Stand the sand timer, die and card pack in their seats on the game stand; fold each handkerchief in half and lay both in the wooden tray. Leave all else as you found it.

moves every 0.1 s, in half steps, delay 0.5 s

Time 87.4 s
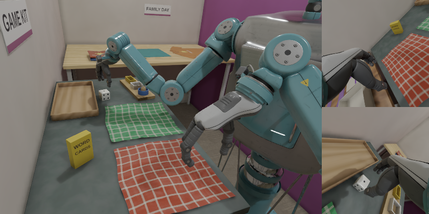C528 R440586466499600503437497578062t515508625i521585626m504585625e516578434 L528567330500600498594500534070t515495625i521411626m504411625e592563299

R498512500500502500500t500501500m500499500
R496522498t500505500i500497500m500495500
R496530498500502500500
R498530498t500505500i500496500m500495500
R500524500t500504500i500496500m500495500
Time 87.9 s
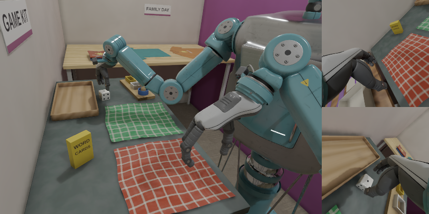C528 R440588466500600500440500580062t515508625i521585626m504585625e516578435 L528567330500600498594500534070t515495625i521411626m504411625e592563299

R502514500t500504500i500496500m500495500
R500506500t500504500i500495500m500495500
R500502500t500504500i500495500m500495500
Rt500504500i500494500m500495500
Rt500504500i500494500m500495500
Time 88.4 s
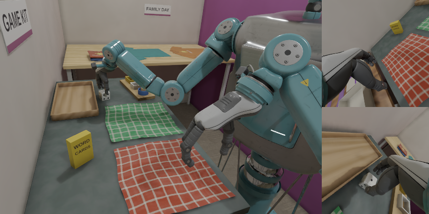C528 R439595466500600500442500581052t515513625i521581626m504580625e518580434 L528567330500600498594500534070t515495625i521411626m504411625e592563299

Rt500501500i500493500m500499500
Rt500499500i500493500
Rt500506499i500496499m500497499
Rt501514498i500494498m500495499
Rt502520496i500491497m500494498
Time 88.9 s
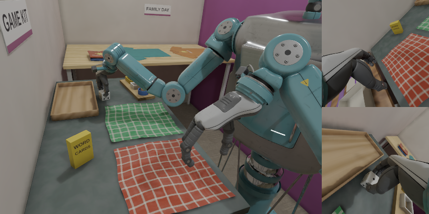C528 R440596466500600500442500581040t515518625i521573626m504572626e518580434 L528567330500600498594500534070t515495625i521411626m504411625e592563299

Rt502518496
R500496500t501518496i500489497m501493498
R502476502500498500500
R505452507500496500500
R520432516500492500500
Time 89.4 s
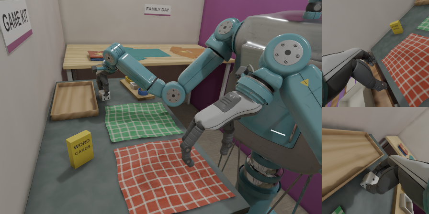C528 R440596466500600500442500581036t515519625i521570626m504571625e518580434 L528567330500600498594500534070t515495625i521411626m504411625e592563299

R533424526500488500500
R537442530500478500500
R533468528498468498500
R529486525500462498500
R529492525500462500500
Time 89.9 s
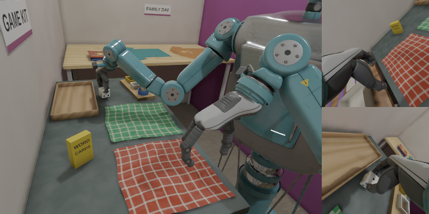C528 R441589467500600500440500580036t515520624i521570625m505571625e516579435 L528567330500600498594500534070t515495625i521411626m504411625e592563299

R531496526500462500500
R531496526500462500500
R531498526500462500500
R531500526498462500500
R531500526498462498500
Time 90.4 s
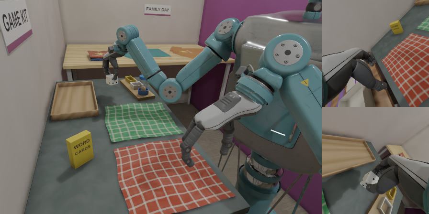C528 R449578474500600500421500562036t515520624i522570625m505571625e517580442 L528567330500600498594500534070t515495625i521411626m504411625e592563299

R529500525500462498500
R529500525500462500500
R531500526500462500500e517504548
R531500526500462500500t502517497e537506581
R531502526500462500500e548504592
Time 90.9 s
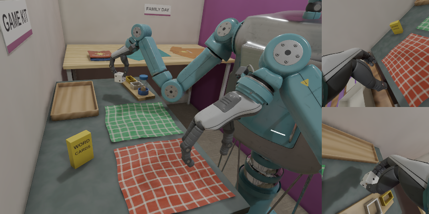C528 R458578481500600500405500530036t515520624i522570625m505571625e521583451 L528567330500600498594500534070t515495625i521411626m504411625e592563299

R532504524498462500500e545498580
R530504524498462500500e539494565
R530508524498462500500e534492552
R528512521500462500500e535492548
R520516516500468500500e535492544
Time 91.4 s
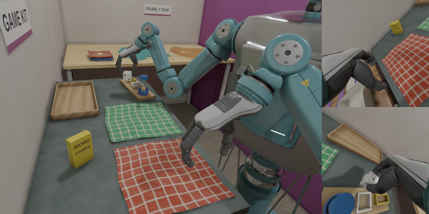C528 R466578488500600500400500495036t515519624i522570625m505570625e528584467 L528567330500600498594500534070t515495625i521411626m504411625e592563299

R515516512500474500500e532492536
R507512507500484500500e525494525
R504508502500492500500e518496518
R500506500e513496514
R500502500498498500500e511496511
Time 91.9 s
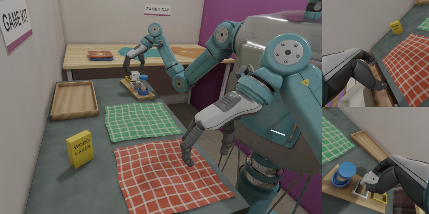C528 R474580494500600500408500461036t516519624i522570625m505570625e538582482 L528567330500600498594500534070t515495625i521411626m504411625e592563299

R500500500
R500500500500500500500
hold
hold
R500500500502500500500
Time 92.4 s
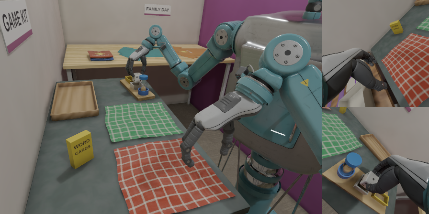C528 R475583495500600500413500451036t516519624i522570625m505570625e542580487 L528567330500600498594500534070t515495625i521411626m504411625e592563299

R498504502506502501500
R496506502510504501500e515500510
R496510500508504501500
R498510500e515500508
R500512500e515500506
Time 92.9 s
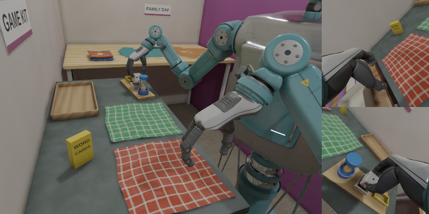C528 R475583495500600499413500451036t516519624i522570625m505570625e543580487 L528567330500600498594500534070t515495625i521411626m504411625e592563299

R502512500e513500506
R500512500e512500503
R500512500e511500505
R500512500e511500505
R500512500e510500503
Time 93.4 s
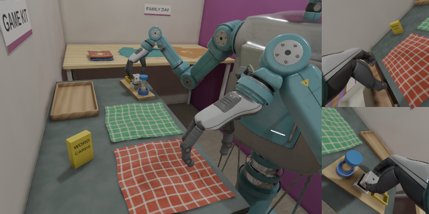C528 R474585496499600505412502453036t516519624i522570625m505570625e546580489 L528567330500600498594500534070t515495625i521411626m504411625e592563299

R500510500e510500503
R500512500e510500503
R500512500
R500510500
R500510500
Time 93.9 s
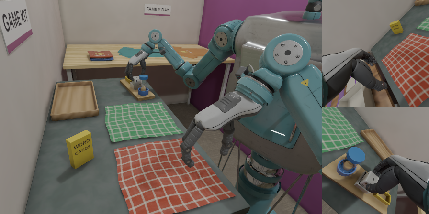C528 R475588496499600505412502453036t516519624i522570625m505570625e549581490 L528567330500600498594500534070t515495625i521411626m504411625e592563299

R500512500
R500510500
R500500500
hold
hold
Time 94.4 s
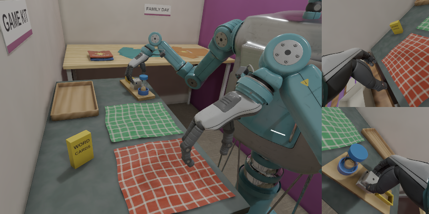C528 R475591495499600505412502453036t516519624i522570625m505570625e551581490 L528567330500600498594500534070t515495625i521411626m504411625e592563299

Ri499491498
hold
R500500500
Rt501511498i500494499m500496499
Rt500502500i500499500m500499500
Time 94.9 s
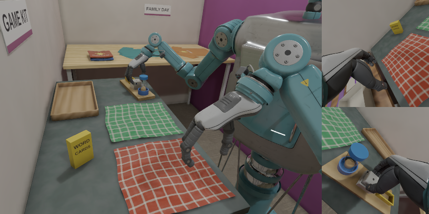C528 R475591495499600505412502453036t516519625i521569625m505570625e551581490 L528567330500600498594500534070t515495625i521411626m504411625e592563299

Rt500499500i500501500m500501500
Rt500499500i500501500m500502500
Rt500498500i500502500m500502500
Rt500498500i500503500m500503500
Rt500494500i500508500m500508500
Rt500494500i500510500m500510500
Rt499496500
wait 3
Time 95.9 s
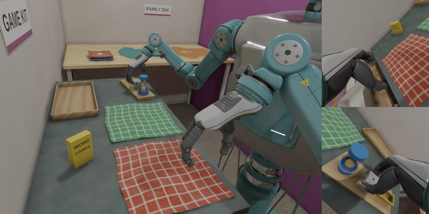C528 R475591495499600505412502453045t516514625i521575626m505575625e551581490 L528567330500600498594500534070t515495625i521411626m504411625e592563299

R500498500t500501500
R500496500
R500488500
R500468498500502500500e498480522
R497444490500504500500e494468534
R493426473500506500500e489456543
R490426449500508500500e490448549
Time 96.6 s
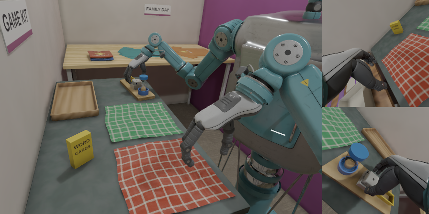C528 R475591495499600505412502453056t515511625i521582625m505583625e551581490 L528567330500600498594500534070t515495625i521411626m504411625e592563299

R487442422500512500500e482458534
R483462403498518500500e469476511
R480480395498524502500
R480490393498526502500
R480494393498526502500
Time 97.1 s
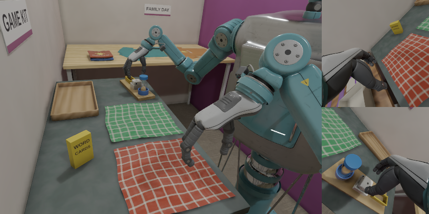C528 R474578491500600505410502456056t515511625i521582625m505583625e549572499 L528567330500600498594500534070t515495625i521411626m504411625e592563299

R480492393496526500500
R480492391496524500500
R482492395498524502500
R484494408498522502500e427434486
R485496420496520502500
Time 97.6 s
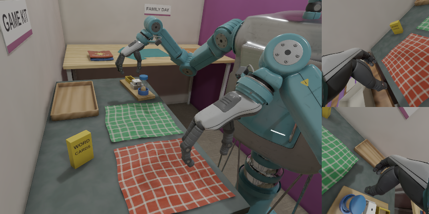C528 R469571465500600505403501474056t515511625i521582625m505583625e538566500 L528567330500600498594500534070t515495625i521411626m504411625e592563299

R484496426496518500500
R484496426498518500500e439494437
R487496424498518500500e443514421
R486496414498520500500e444514409
R483494401498522500500e443498397
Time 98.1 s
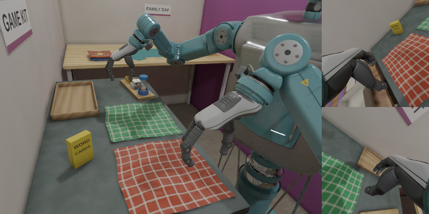C528 R464569439500600504400501496056t515511625i521582625m505583625e518550495 L528567330500600498594500535070t515495625i521411626m504411625e592563299

R480492393498524502500e443470397
R480492391500524502500e447446401
R480494393500524502500e455436400
R480492393498526502500e468440396
R482492393498526502500e481452387
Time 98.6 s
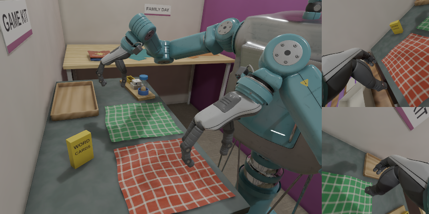C528 R460568418501600502401501514056t515511625i521582625m505583625e502550473 L528567330500600498594500534070t515495625i521411626m504411625e592563299

R482492393498524502500e494460380
R482502393498524502500e506464380
R482516397498524502500e520476377
R485532418498522502500e526494392
R490548447498518500500e527510425
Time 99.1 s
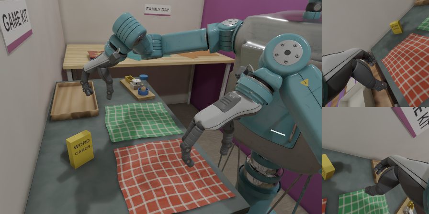C528 R455566389501600502407500537056t515511625i521582625m505583625e492536444 L528567330500600498594500535070t515495625i521411626m504411625e592563299

R495546473498514500500e519516458
R499534490e508514481
R500518498500504502500
R500508500
hold
